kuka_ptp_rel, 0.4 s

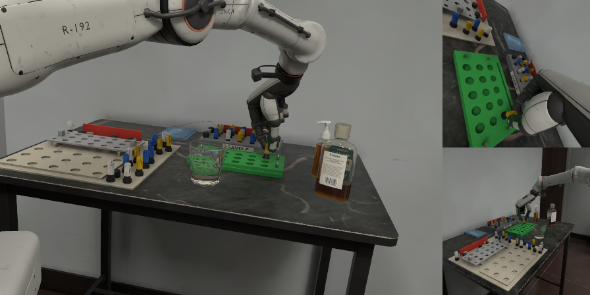R joints 49 68 32 11 69 -98, 674 -573 811, -1 -21 -98, 97 25 -6, 0, tips 21 53 177, 22 84 178, 9 62 99, -14 58 88, -30 56 80. Torso joints 429. Base. Camera -288 -203 1078, 93 -24 -27, -22 -97 9

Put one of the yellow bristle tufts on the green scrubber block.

PTP_REL {A1 0.69, A2 -10.00, A3 20.57, A4 15.29, A5 -16.27, A6 -9.11}
